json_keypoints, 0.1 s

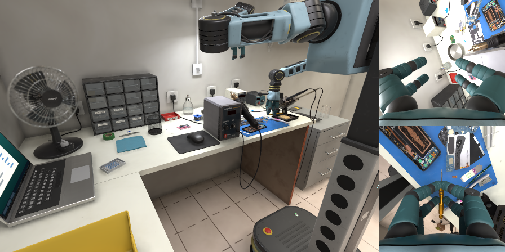R 413 -96 827, -4 4 -100, 81 -59 -6, 0, tips 19 -6 129, 19 4 128, -19 9 131, -19 -11 131. L 460 164 1172, 58 -39 -72, -63 35 -70, 47, tips 19 30 115, 19 -33 118, -19 -33 118, -19 33 118. Base. Camera -353 844 1214, 82 -41 -39, -46 -89 -2
{"right": {"points": [417.7, -101.1, 947.2, 404.5, -90.6, 828.0, 420.7, -102.3, 826.9], "thumb": [18.6, -5.9, 128.5], "index": [18.6, 3.8, 127.6], "middle": [-18.6, 8.7, 131.0], "ring": [-18.6, -11.5, 131.1]}, "left": {"points": [390.9, 210.5, 1257.7, 439.5, 175.4, 1148.5, 481.3, 152.1, 1195.0], "thumb": [18.6, 29.7, 114.6], "index": [18.6, -33.2, 118.1], "middle": [-18.6, -33.1, 118.2], "ring": [-18.6, 33.2, 118.1]}, "base": [0.0, 0.0, 0.000]}

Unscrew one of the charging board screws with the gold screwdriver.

{"right": {"points": [421.3, -102.1, 955.6, 406.9, -89.5, 836.7, 422.9, -101.5, 835.2], "thumb": [18.6, 2.5, 125.3], "index": [18.6, -8.3, 121.5], "middle": [-18.6, -10.3, 120.9], "ring": [-18.6, 8.5, 121.1]}, "left": {"points": [391.9, 202.6, 1259.0, 445.1, 165.0, 1154.9, 478.4, 147.7, 1191.2], "thumb": [18.6, 21.6, 108.6], "index": [18.6, -24.2, 109.1], "middle": [-18.6, -24.1, 109.2], "ring": [-18.6, 24.2, 109.1]}, "base": [0.1, 0.0, 0.000]}
